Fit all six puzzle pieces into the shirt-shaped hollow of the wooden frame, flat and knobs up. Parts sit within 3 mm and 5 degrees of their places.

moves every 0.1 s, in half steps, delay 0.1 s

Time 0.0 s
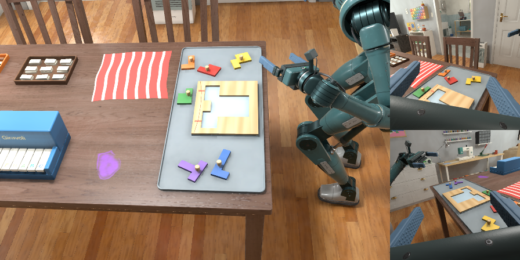C547 R576707611448507415415488551110e657755646 L549698507452507587584532544110e636737471

hold
B500501501
B501505502
B502510504
B502515507
B503519509
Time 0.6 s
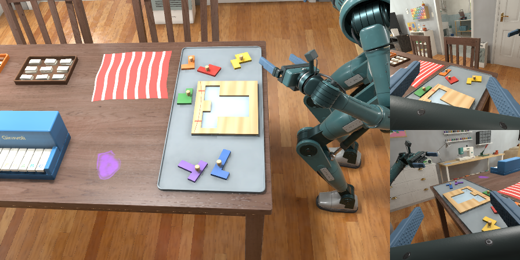C547 R575707608449507414414488550110e655755642 L548698504451507587584532544110e636737468

B504523511
B504527513
B505530515
B505533516
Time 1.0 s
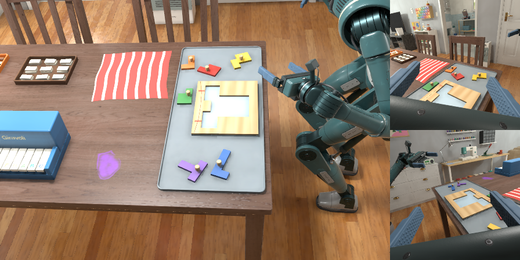C547 R569707597452507413413488547110e647755633 L546698491448507585582532547110e635737458

B506536517
B506538518
B506539518
B506539518
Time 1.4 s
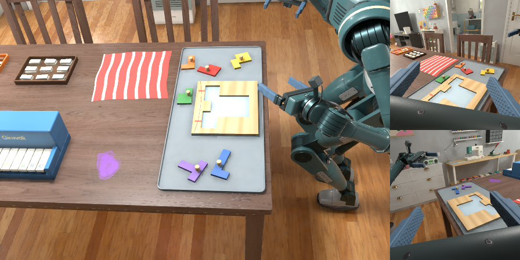C547 R561707579456507410410488543110e637755618 L544698472444507582580532551110e634737443

B506539518
B505538518
B505537518
B505534517
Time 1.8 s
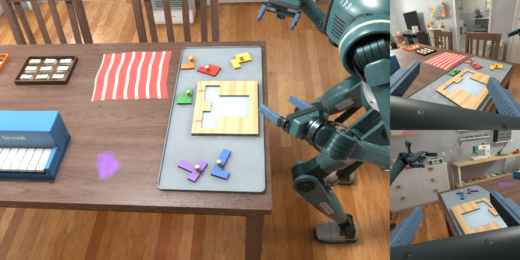C547 R554707559461507408408488538110e628755603 L542698452440507579577532556110e634737428

B505531515
B505528513
B504526512
B504522511
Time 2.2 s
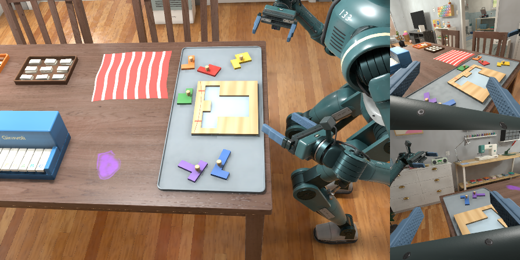C547 R549707544465507407407488534110e621755591 L542698436436507577574532559110e634737416

B503517508
B502511505
B501507503
hold
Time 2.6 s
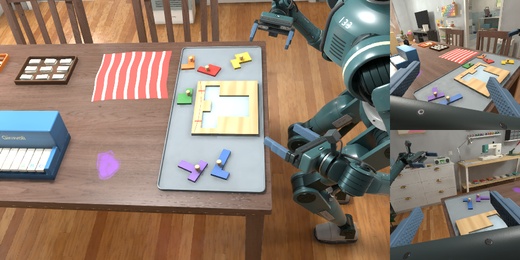C547 R547707535467507406406488532110e619755586 L542698428435507575573532560110e634737411

hold
hold
E496500
E476497
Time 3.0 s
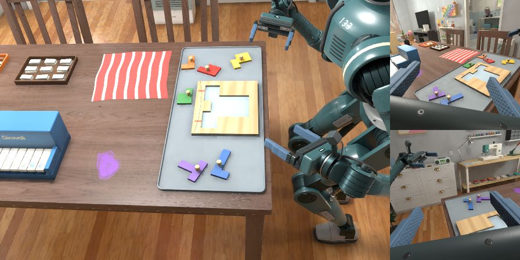C547 R547707535467507406406488532110e618755586 L542698427435507575573532560110e634737411

E446494
E415490
E399489
E403489
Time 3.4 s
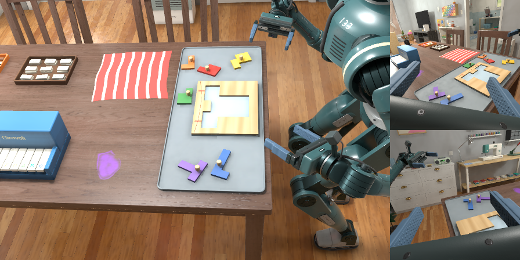C547 R546707535467507406406488532110e618755586 L542698427435507575573532560110e634737411

E428492
hold
hold
hold
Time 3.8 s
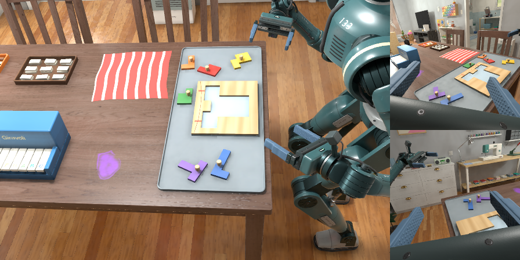C547 R546707535467507406406488532110e618755586 L542698427435507575573532560110e634737411

hold
hold
hold
R498502502 L498502500500500500460
R485506515504504498500 L487514507498502496460
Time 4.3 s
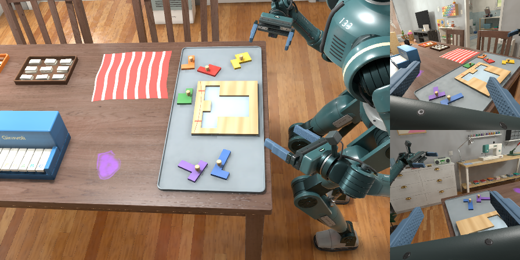C547 R546707535467507406406488532110e618755586 L542698427435507575573532560109e634737411

R469514535508508495500 L473530515495506490460
R445526559515516491500 L454552526490510483460
R429538579521522486500 L437572532484514475460
R418544590525528484500 L427584537479518470460
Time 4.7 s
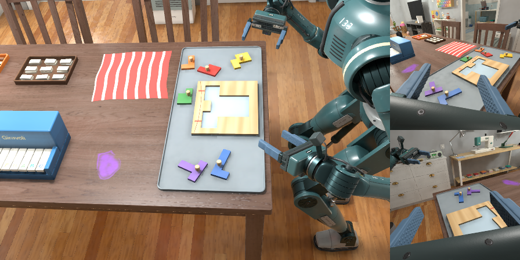C547 R536712546459518411409490540110e614753593 L533708432441519579580527553069e629734405

R412546595526532479500e460478550 L425590539477518466464
R414546594528534477500e456474548 L427590541473518466500
R415544596528534475500e456470548 L429592541469518467500
R424542587524532476500e460470542 L437584534469514469500
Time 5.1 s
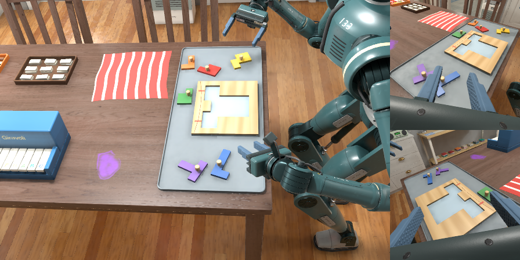C547 R519721566445541428419494559110e606748604 L517726441460546579592515537033e611723391

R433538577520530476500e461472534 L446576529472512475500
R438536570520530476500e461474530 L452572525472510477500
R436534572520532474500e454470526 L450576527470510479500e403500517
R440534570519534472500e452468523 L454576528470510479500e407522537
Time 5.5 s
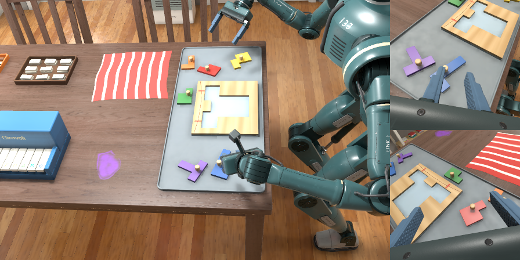C547 R505728582440560448433498575110e597742610 L506742446476567570596505528033e592716389

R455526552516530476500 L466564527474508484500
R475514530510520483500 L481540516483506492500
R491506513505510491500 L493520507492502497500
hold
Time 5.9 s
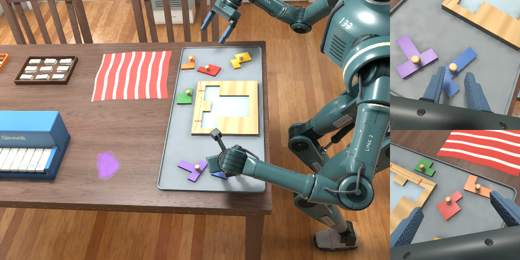C547 R498732590442572462446500584110e590738613 L502752449485577562597500523033e581719394

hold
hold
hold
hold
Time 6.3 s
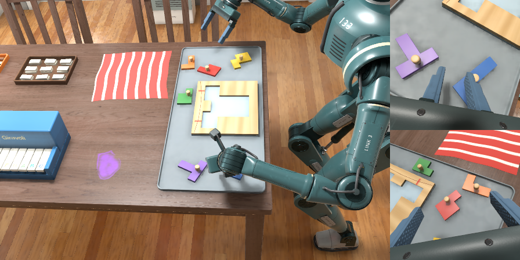C547 R498732590442572463446500584110e591738613 L502752450485577561597500524033e581719394

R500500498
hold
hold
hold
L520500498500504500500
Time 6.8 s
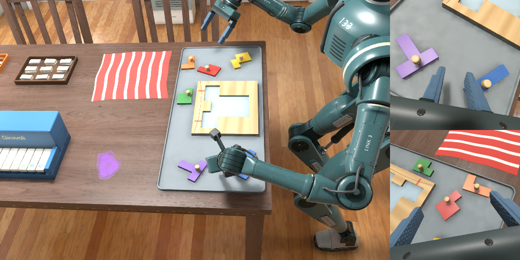C547 R498732590442572462446500584110e591738613 L502752450485577561597500524033e581719394

L546498496500506500500
L578500493500512498500
L594506497500516498500
L566526516500514500500
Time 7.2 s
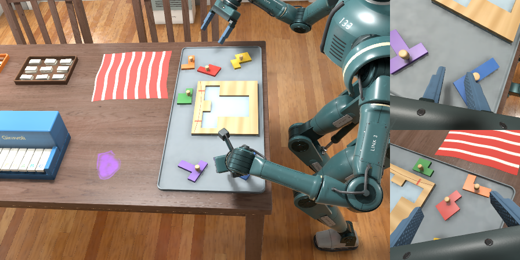C547 R498732590442572462446500584110e590738613 L513752449489578562598500518033e591714388

L523542534
L499542534
L496528524
L497518514
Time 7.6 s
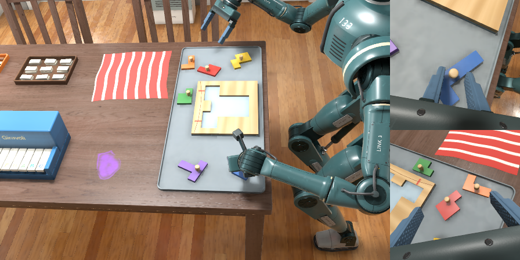C547 R498732590442572462446500584110e590738613 L518760454492578562599500513033e591718390

L497512510
hold
hold
hold
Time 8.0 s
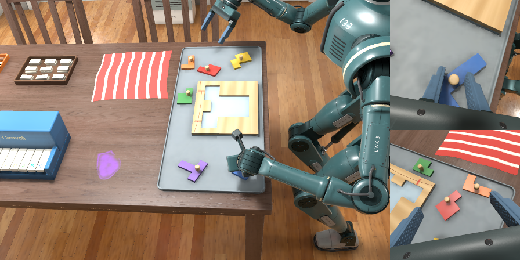C547 R498732590442572462446500584110e590738613 L518762456492578562599500513033e591719391

L500500500500500500467
hold
hold
hold
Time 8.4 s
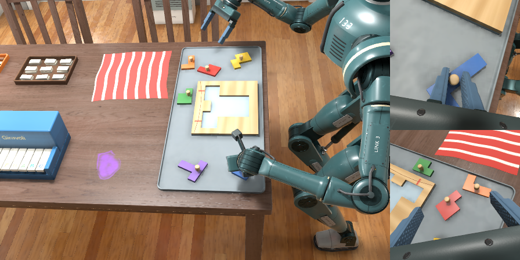C547 R498732590442572462446500584110e591738613 L518762456492578562599500513015e591719391

hold
hold
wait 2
L500484500500496500500
L501468506500486500500
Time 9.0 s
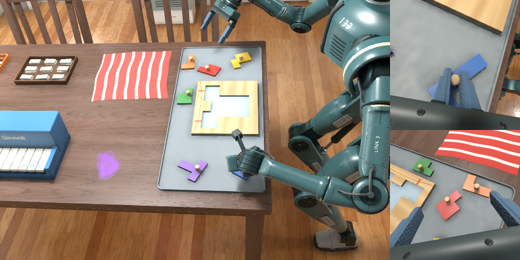C547 R498732590442572462446500584110e591738613 L518761456491578562599500514014e591719391

L498462522498464500500
L496468541498444498500e518498494
L495474559500434500500
L496480569502428500500
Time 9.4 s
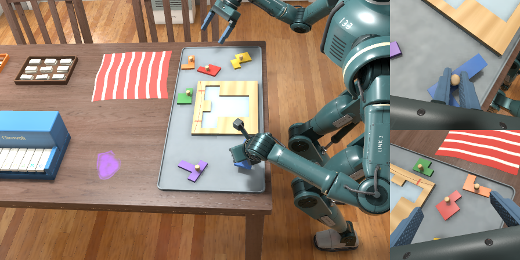C547 R498732590442572462446500584110e590738613 L517754464471579554588500547014e593718390

L495482575502426500500
L495484573500426500500
L493488573500426500500
L495490571500428502500
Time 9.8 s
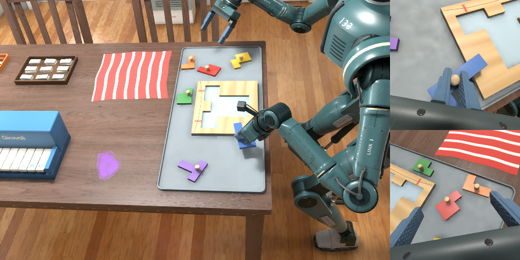C547 R498732590442572463446500584110e590738613 L517752479448579533553500585014e588735405

L496492561500440502500e432540587
L498494544500456500500e397464520
L499500532500464498500e379424491
L499502528500466498500e388428508
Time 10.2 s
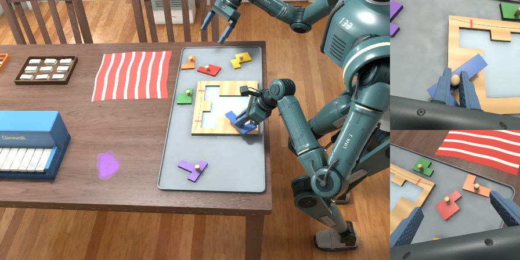C547 R498732590442572463446500584110e590738613 L516751489439578512519500598014e569734416

L500504540500454498500e393446556
L499504554500438498500e398466608
L500504560500434500500e415476626
L503506556500442498500e422452612
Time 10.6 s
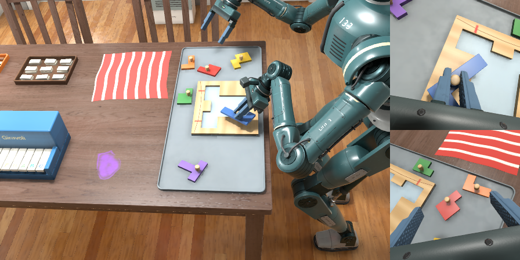C547 R498732590442572463446500584110e590738613 L516751499439578487480500598014e549726434

L502508546502448500500e418408594
L499508534500452500500e431402583
L499510528500454500500e457426576
L502514520502464498500e481462556
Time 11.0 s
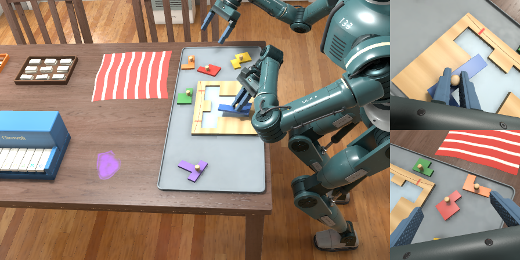C547 R498732590442572463446500584110e590738613 L516753508447578467447500585014e536709452

L503514510502478500500e493484531
L502514504502490500500e499498512
L500512502e499496506
L500510500e498494502
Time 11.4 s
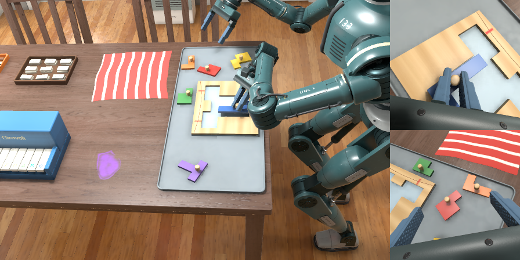C547 R498732590442572462446500584110e590738613 L516756509451578462438500578014e535707456

hold
hold
hold
L500502500
L498506498500498500500
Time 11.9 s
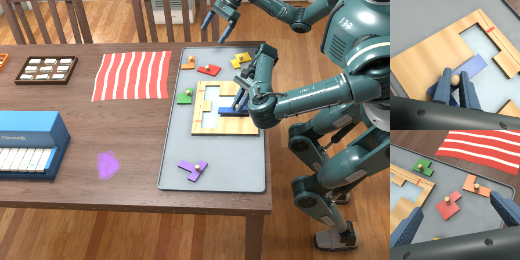C547 R498732590442572462446500584110e590738613 L516757509451578462438499579014e535706457

L496508498498496498500e496492504
L496508498e495484507
L498506500e494484505
L500506500e496486502
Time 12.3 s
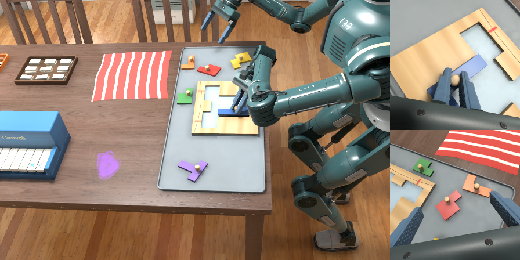C547 R498732590442572462446500584110e590738613 L516758509452578460437501577014e534704458

L500508500e496488502
L500508500e496488502
L502508498e496488502
L502508498e496488504
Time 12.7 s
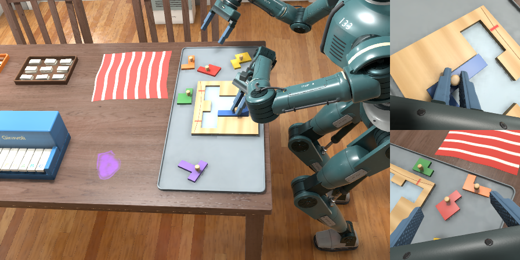C547 R498732590442572462446500584110e590738613 L516760509452578460437501578014e533701458

L502510500e498492504
L500506500e498494502
hold
hold
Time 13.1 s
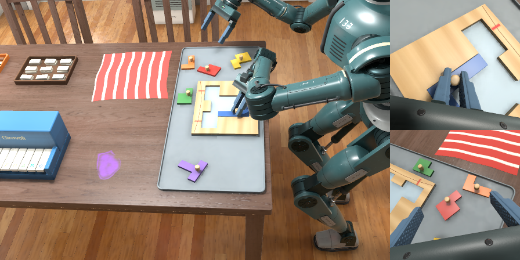C547 R498732590442572462446500584110e590738613 L516761509452578461437500577014e533700459

hold
L500500500500500500500
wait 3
L500500500500500500510
hold
hold
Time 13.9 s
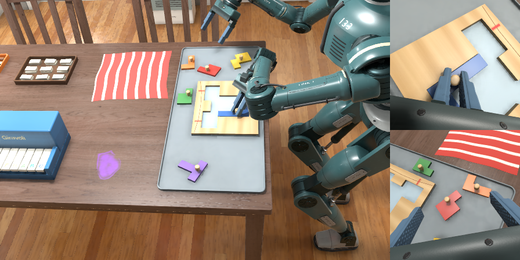C547 R498732590442572462446500584110e590738613 L516761509452578461437500577022e533700459

hold
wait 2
L504484504e495478507
L506466501e491456507
L494448478500498500500e487426489
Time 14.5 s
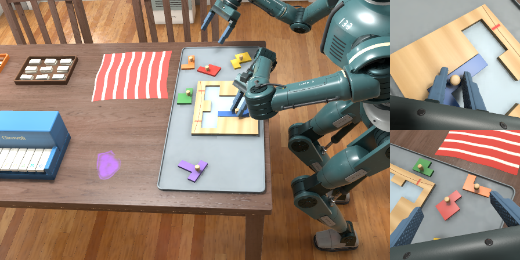C547 R498732590442572462446500584110e590738613 L517759509452578461437500578024e532695460

L475442446498494500509e487404463
L454452414498490502500e494420432
L442470395498490502500e504452409
L437484387498492500500
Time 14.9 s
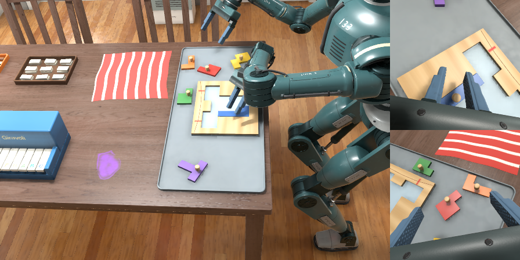C547 R498732590442572462446500584110e590738613 L511748497453578458434500575033e530680447

L435492388498492500500
L433496388498492502500
L435504388498492502500
L438512393498494502500
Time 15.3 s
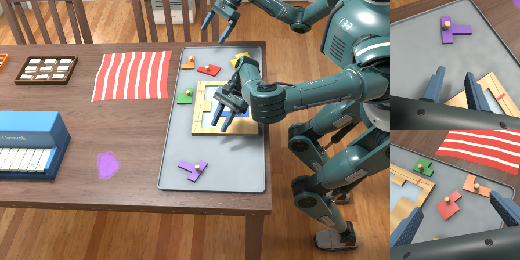C547 R498732590442572462446500584110e590738613 L499747476455577455430500571033e534678432

L443518403498494502500e523498448
L457524428
L472522456498496502500
L488516481498498500500
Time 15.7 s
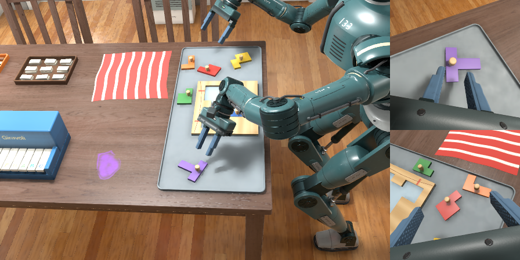C547 R498732590442572462446500584110e590738613 L487751456456576453427500568033e539678420

hold
hold
hold
hold
L495514494
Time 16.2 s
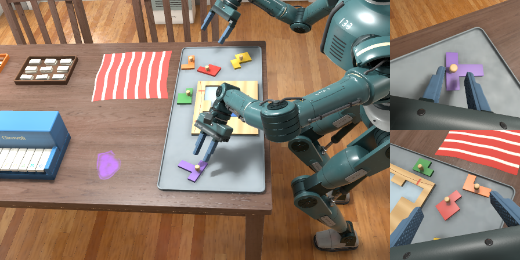C547 R498732590442572462446500584110e590738613 L486752454456576452426500568033e539679420

L493526489
L488534483
L484532481
L484526483
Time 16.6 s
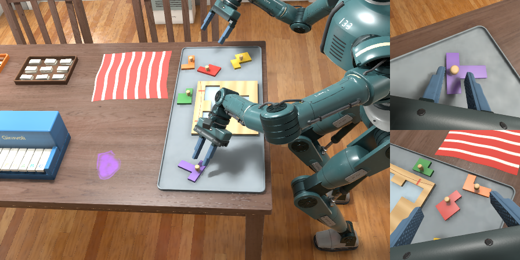C547 R498732590442572462446500584110e590738613 L484758452456576452426500567033e539682420

L489520487
L493512491
L495508494
hold
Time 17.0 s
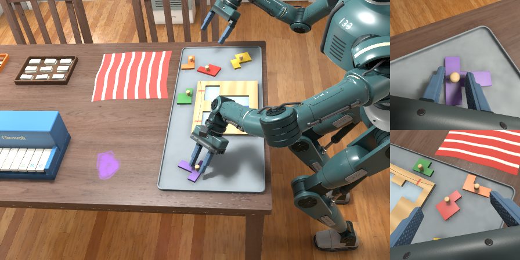C547 R498732590442572462446500584110e590738613 L481761449456576452426500567033e539684420

hold
L500500500
hold
L500500500500500500467
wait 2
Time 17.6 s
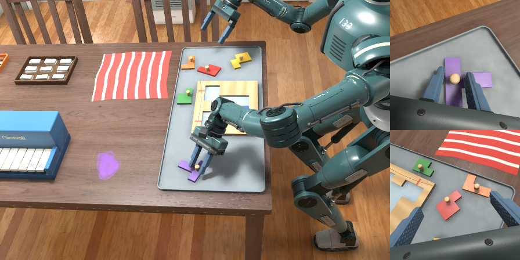C547 R498732590442572462446500584110e590738613 L481762449456576452426500567024e539684420

hold
hold
hold
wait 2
L500486500500504500500
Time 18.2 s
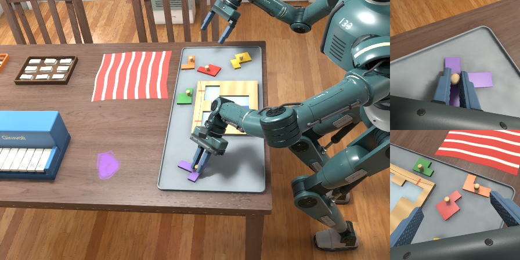C547 R498732590442572462446500584110e590738613 L481762449456576452426500567014e539684420

L501472506500510500500
L502466524500530500500
Re500500502 L506470544498552500500e514470477
L512478561498564500500e514470477
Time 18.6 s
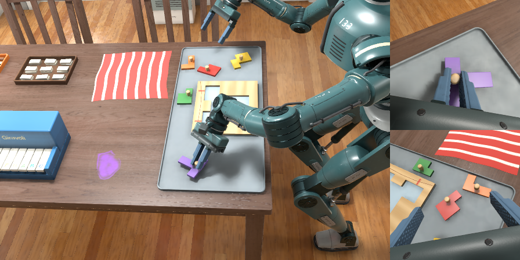C547 R498732590442572462446500584110e590738613 L481756452449576459437500578014e541679416

L513482573500568500500e512478481
L516488581500570500500e512486481
L516490583500570502500e509486487
L518492585500570502500
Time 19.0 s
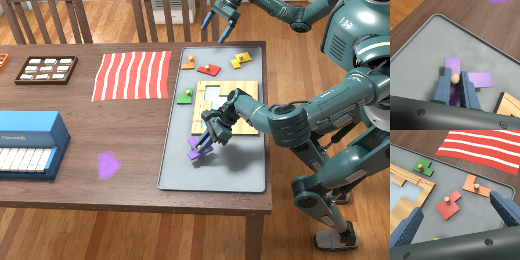C547 R498732590442572462446500584110e591738613 L484753467435575487482501598014e543676413

L518492587500570500500
L520494588502570500500e507506489
L518494587502568502500e502502498
L518496585502568502500e493484513
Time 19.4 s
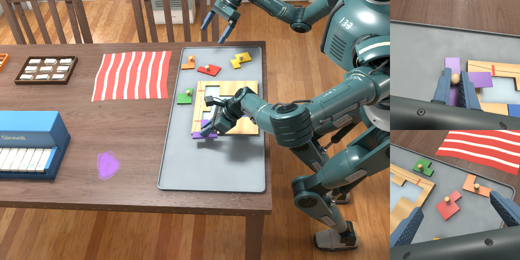C547 R498732590442572462446500584110e590738613 L488751486436574521532501595014e544675412

L518496587500570502500e484466528
L520500585500570500500e478460544
L522500584502568500500e474448563
L522500584502568500500
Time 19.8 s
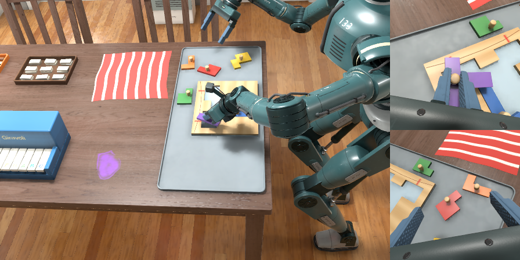C547 R498732590442572462446500584110e591738613 L492751504453573550573501568014e539667421

L519498579502566500500
L512498559502552500500e481446600
L510500537500536500500e489482559
L511504527500528498500e493500533
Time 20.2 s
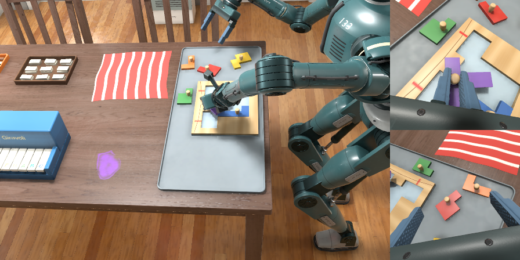C547 R498732590442572462446500584110e591738613 L495751518477572565595501532014e535657440

L509502527500526500500e492508527
L509502529500526500500
L512504539500534500500
L515508553502552500500
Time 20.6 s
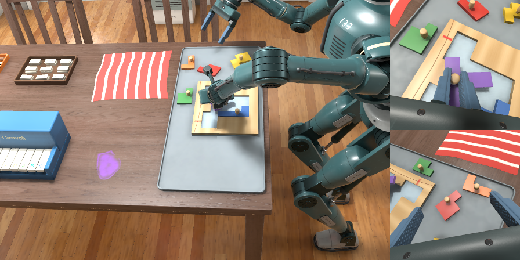C547 R498732590442572462446500584110e590738613 L497751524490572569599501513014e534658447

L515510553502556500500
L512512539502548498500
L508510521502532498500
L503512510500518500500
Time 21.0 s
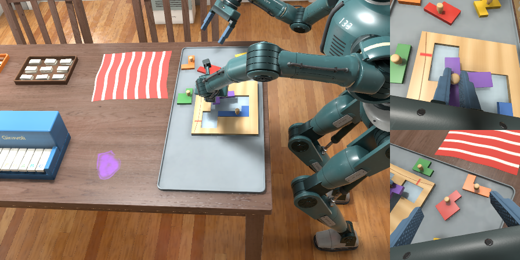C547 R498732590442572462446500584110e590738613 L500753534515571568597500478014e531665458

L500512504500510502500
L500512502
L500510500
L500504500
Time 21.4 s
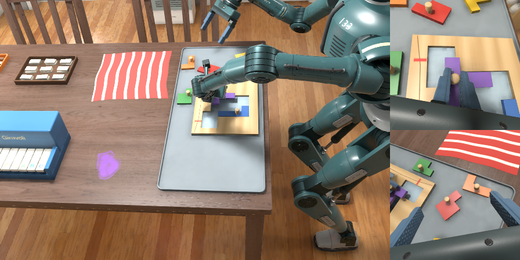C547 R498732590442572462446500584110e590738613 L500756535519571567596501471014e531668460

hold
hold
hold
L498496502
L497494506502500500500
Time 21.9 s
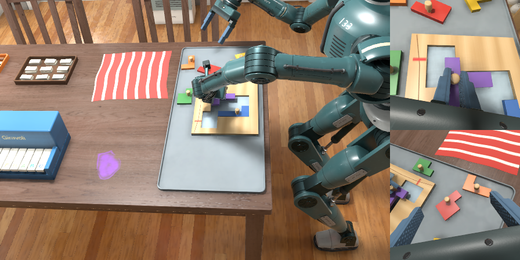C547 R498732590442572462446500584110e590738613 L500756535519571567596501471014e531668460

L497496506
L498502504
hold
hold
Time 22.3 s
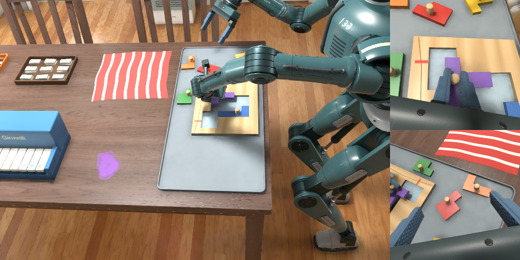C547 R498732590442572462446500584110e590738613 L499756536519571568596501471014e531668460

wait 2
L500504500
L500506500
L500510500
L498508500
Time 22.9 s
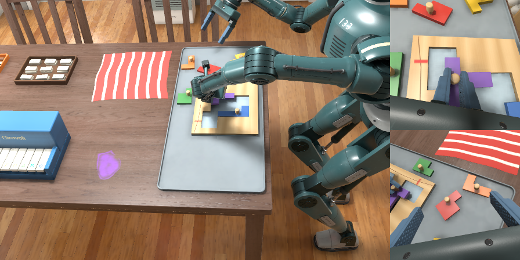C547 R498732590442572462446500584110e590738613 L499757536519571568596501471014e531669460

L496508500
hold
L498504500
L500502502
